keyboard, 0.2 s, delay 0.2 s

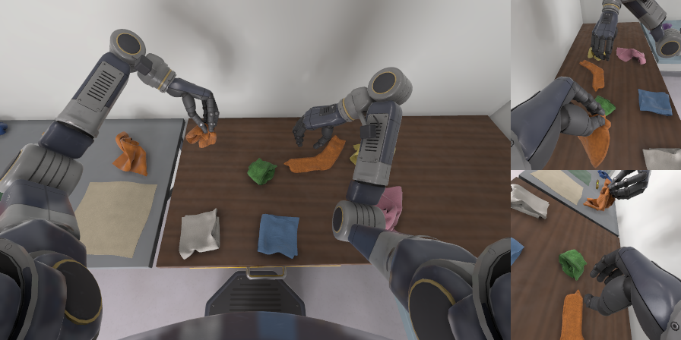R 158 477 397, -6 100 1, -96 -6 26, 30, tips 15 24 124, 22 70 126, 4 69 125, -12 70 121, -27 72 110. L -128 416 403, 22 85 -48, -91 0 -42, 0, tips 15 -38 125, 21 -52 126, 9 -53 126, -13 -47 122, -28 -49 109. Base. Head 0 57. Camera 1471, 0 84 54, 100 0 0

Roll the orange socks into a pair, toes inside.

L> d1 f6 w2 q7
